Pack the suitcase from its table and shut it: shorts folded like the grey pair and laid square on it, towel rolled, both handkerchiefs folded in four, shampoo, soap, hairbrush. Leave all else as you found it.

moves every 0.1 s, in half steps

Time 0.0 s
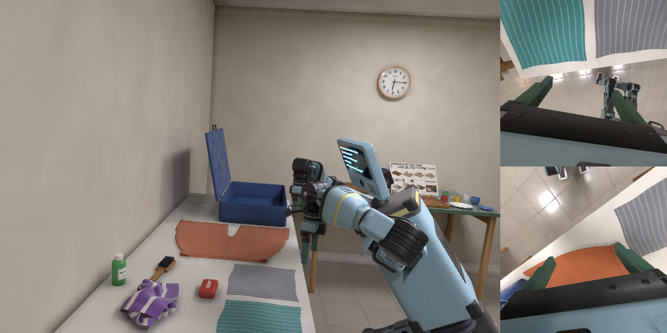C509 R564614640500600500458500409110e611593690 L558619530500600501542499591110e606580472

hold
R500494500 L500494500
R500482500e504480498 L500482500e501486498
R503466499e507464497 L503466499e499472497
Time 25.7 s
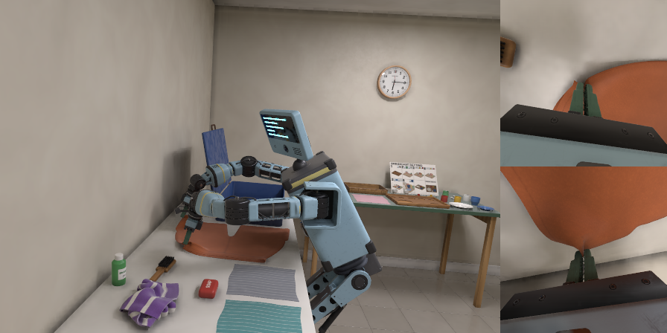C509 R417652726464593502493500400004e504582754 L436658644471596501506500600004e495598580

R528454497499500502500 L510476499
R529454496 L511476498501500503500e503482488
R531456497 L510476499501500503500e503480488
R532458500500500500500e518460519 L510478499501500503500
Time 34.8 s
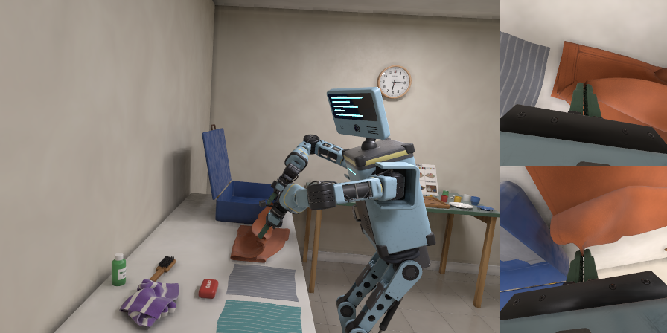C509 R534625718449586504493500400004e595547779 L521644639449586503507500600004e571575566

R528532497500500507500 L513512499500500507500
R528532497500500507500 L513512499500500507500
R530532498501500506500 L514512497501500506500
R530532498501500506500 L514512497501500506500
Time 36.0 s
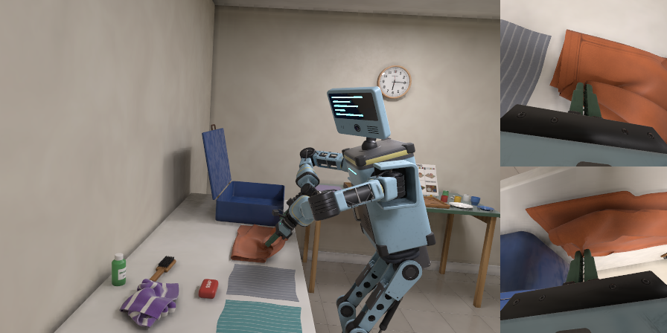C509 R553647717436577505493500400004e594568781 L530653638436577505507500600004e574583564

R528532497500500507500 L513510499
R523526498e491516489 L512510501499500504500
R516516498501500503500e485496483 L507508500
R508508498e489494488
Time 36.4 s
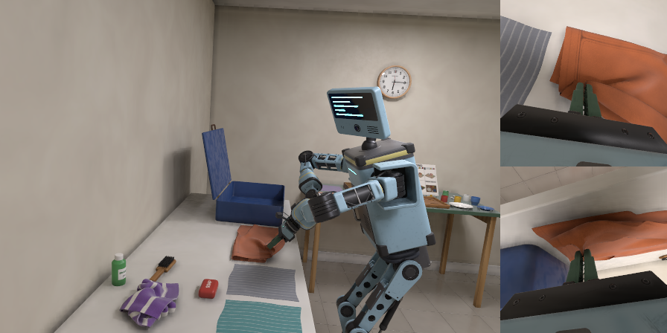C509 R558652717434575505493500400004e592571779 L532655638433575505507500600004e574585564

hold
hold
hold
hold
hold
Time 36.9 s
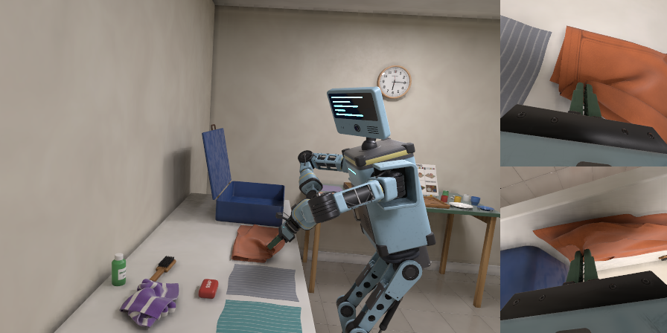C509 R558653716433574505493500400004e592571779 L532655638433574505507500600004e574586564

R492490502 L496496499
R482480502499500502500e509496511 L488490499
R472470503e515496517 L483482501501500503500
R466464504e511486512 L477478502
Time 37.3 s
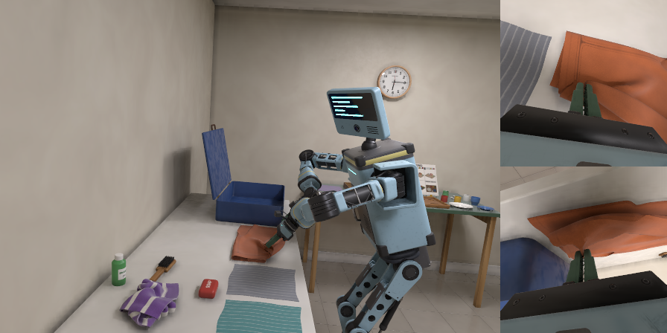C509 R554648717433574505493500400004e593570781 L530653638433574505507500600004e574585564

R460458502501500503500 L474476502
R460458502 L476478500
R460460502 L476478500501500503500
R460460502499500502500 L474476499
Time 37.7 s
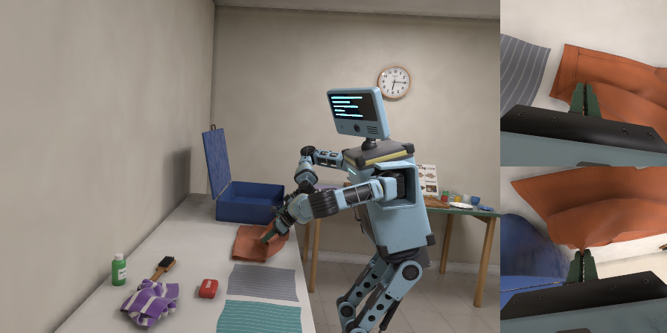C509 R545639717432573505493500400004e594564782 L524648639432573505507500600004e573582564

R462460503501500503500 L473476501501498503500
R459458504 L474476502e494480506
R460460502 L477478502
R460460502499500502500 L474476499501500503500
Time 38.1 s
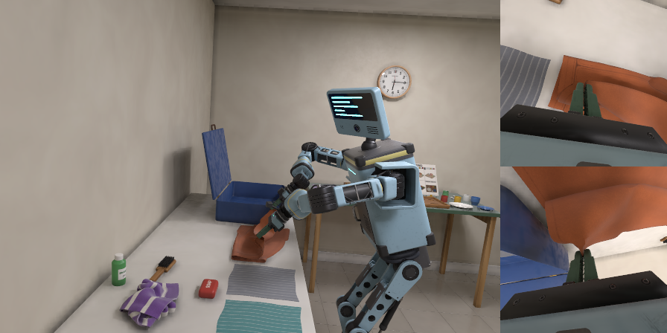C509 R537630718431572505493500400004e595558782 L519643639431572504506500600004e572578565

R460460502501500503500 L474476499
R459460504501500503500 L473474501
R459460504 L473474501499500502500
R459462504499500502500e500472493 L474476502
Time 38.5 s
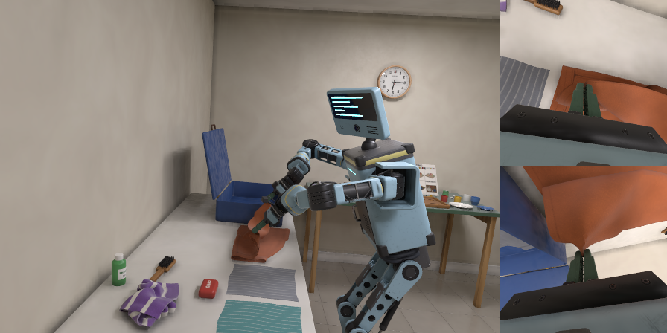C509 R528622719430571505493500400004e595554781 L513637639430571504507500600004e571576565

R460462502501500503500 L474476499501500503500
R460460502 L476476500
R459458504501500503500 L473474501501500503500
R459456504499500504500 L473468501499500504500e497480505
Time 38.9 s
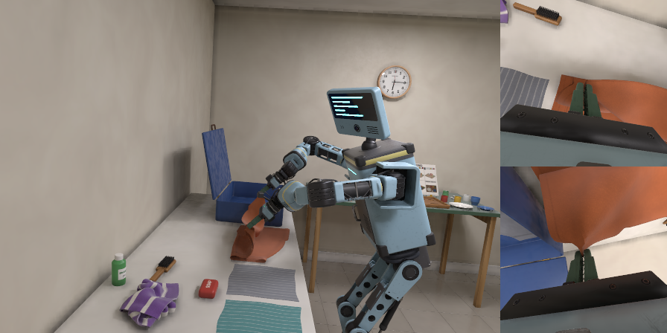C509 R519613719429570505493500400004e594548779 L507632639429570505507500600004e571573566

R459454504499500504500 L476468500499500504500e497480505
R457450503499500504500 L474466502502500504500e498482503
R457452503501500503500 L474466502502500504500
R456452504502500504500 L474466499
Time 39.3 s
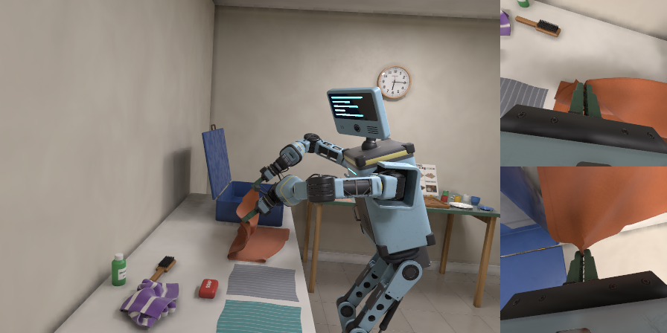C509 R509603720427568505493500400004e594544777 L501624640427568505507500600004e570569567

R456454504501500506500 L474468499499500504500
R457458503 L471470500
R457464503499500504500 L473474501499500504500
R457472503 L470478502
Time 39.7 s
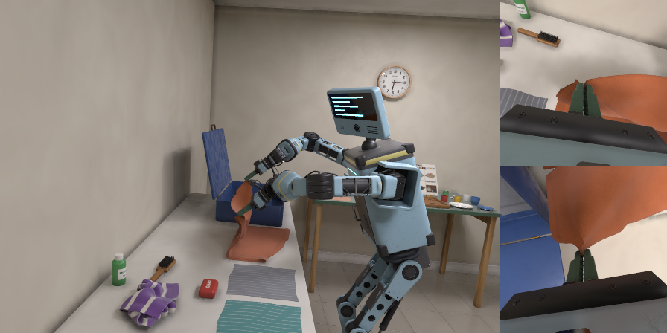C509 R500594721425566505493500400004e592542774 L495618640425566505507500600004e570567568

R459482504501500503500 L470486502499500504500
R459488504501500503500 L467492502
R459500504501500503500 L466504501501500503500e494500516
R460512502 L464512503
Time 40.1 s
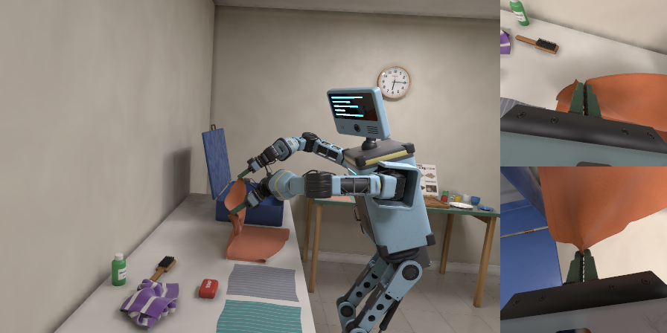C509 R492592721424565505493500400004e589543770 L489617640424564505507500600004e569567571

R459524504 L463524502
R459534504 L461536500
R460544502 L460544502
R462548503 L460550502
